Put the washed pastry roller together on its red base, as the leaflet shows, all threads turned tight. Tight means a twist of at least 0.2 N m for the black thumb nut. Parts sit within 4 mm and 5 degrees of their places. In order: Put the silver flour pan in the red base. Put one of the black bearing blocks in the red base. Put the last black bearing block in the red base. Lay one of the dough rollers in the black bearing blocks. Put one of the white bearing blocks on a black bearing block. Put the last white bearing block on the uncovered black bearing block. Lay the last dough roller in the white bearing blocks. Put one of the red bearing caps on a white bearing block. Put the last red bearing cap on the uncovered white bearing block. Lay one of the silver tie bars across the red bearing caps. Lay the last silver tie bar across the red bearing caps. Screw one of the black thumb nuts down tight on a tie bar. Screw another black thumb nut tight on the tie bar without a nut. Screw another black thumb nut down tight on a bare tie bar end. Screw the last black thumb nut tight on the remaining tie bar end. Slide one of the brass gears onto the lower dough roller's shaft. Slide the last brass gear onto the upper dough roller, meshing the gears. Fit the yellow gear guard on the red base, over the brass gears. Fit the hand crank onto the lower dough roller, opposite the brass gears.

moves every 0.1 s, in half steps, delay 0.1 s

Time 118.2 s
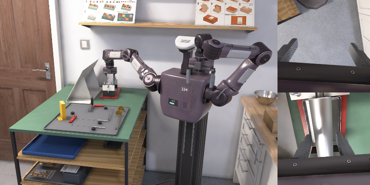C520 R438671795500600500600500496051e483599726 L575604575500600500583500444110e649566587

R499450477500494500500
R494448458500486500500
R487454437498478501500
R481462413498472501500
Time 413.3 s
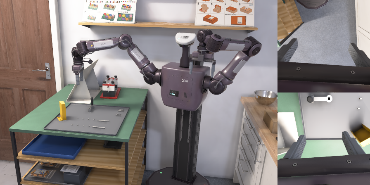C520 R393645704500600500498500400078e472575717 L587604621500600500588500453110e659566643

R458514407499464503500
R459518410501464502500
R459524417501464502500
R461528429498466501500
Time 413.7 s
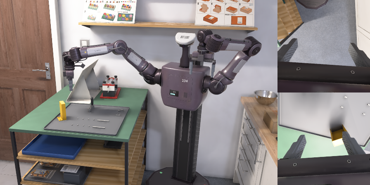C520 R384650682500600500526500403078e465582699 L587604621500600500588500453110e659566643

R466530444498470501500
R473530465499476503500
R480526479499484503500e488526489
R490520491499492503500e492518494
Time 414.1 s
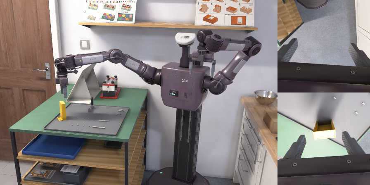C520 R376657669501600501548500412078e459593689 L586605621500600500588500453110e659566643

R495514497e492516496
R498506501
hold
hold
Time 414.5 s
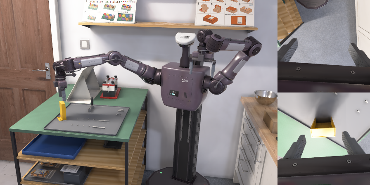C520 R374661668500600500551500414078e458596688 L587604621500600500588500453110e659566643

hold
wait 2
R503496503
hold
hold
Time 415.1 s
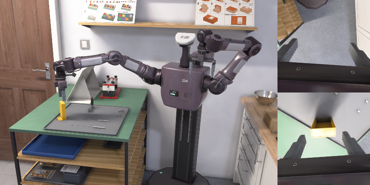C520 R374661668500600500551500414078e458595689 L587604621500600500588500453110e659566643

hold
R503506501
R503516501500502500500
R503530501500504500500
R500538500500504500500
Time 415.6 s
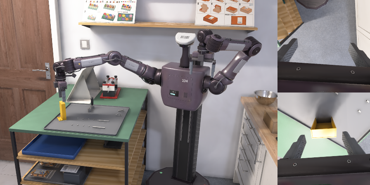C520 R374664668500600500550500413078e457597689 L587604621500600500588500453110e659566643

R501538502
R503534501
R504522501
R504512501500500500460
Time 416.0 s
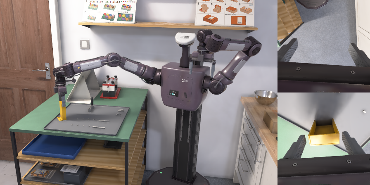C520 R373672668500600500549500413078e456599690 L586604621500600500588500453110e659566643

R505506503500500500460
R504504501498500501460
hold
R503498501500500500460
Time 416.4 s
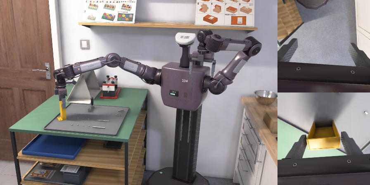C520 R373674668500600500549500413065e456600690 L587604621500600500588500453110e659566643

R503498501500500500490
R503498501500500500490
R503498501500500500490
hold
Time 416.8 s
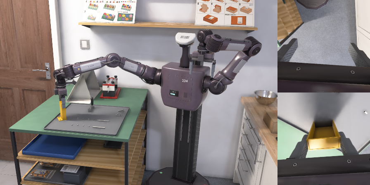C520 R373674668500600500549499413061e455600690 L587604621500600500588500453110e659566643

hold
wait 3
R504486501
R505470503
R505450503
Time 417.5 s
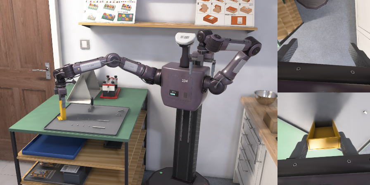C520 R373673668501600500549499413061e456600690 L586604621500600500588500453110e659566643

R506432506
R510424509501506502500
R512424517501512502500
R518426530500516500500
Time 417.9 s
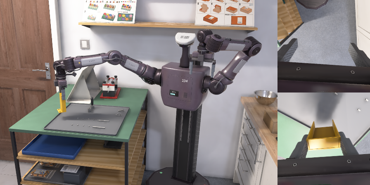C520 R374658669500600500546500411061e458595689 L587604621500600500588500453110e659566643

R524430540499520498500
R531440555501526496500
R538450568500530494500
R545460578499534492500
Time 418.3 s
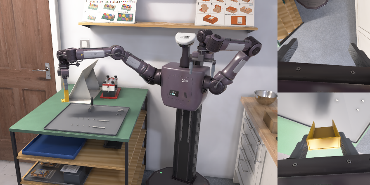C520 R379644680501600499529499404061e462587692 L587605621500600500588500453110e659566643

R550470585499536490500
R550478586499536490500
R551482588501536489500
R552484590501536491500
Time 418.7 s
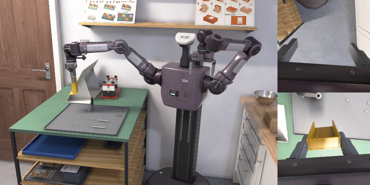C520 R390638701509600496499496400061e468578703 L587604621500600500588500453110e659566643

R550486593501536491500
R551488595504536492500
R551488595504536494500
R552488597505536496500
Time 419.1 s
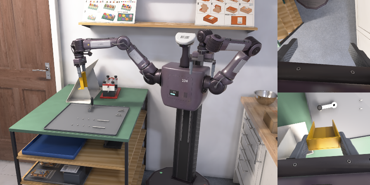C520 R399635719512599495474498403061e472574709 L587604621500600500588500453110e659566643

R552490597505536496500
R550490597508538497500
R550492597508538497500
R550492597506536498500
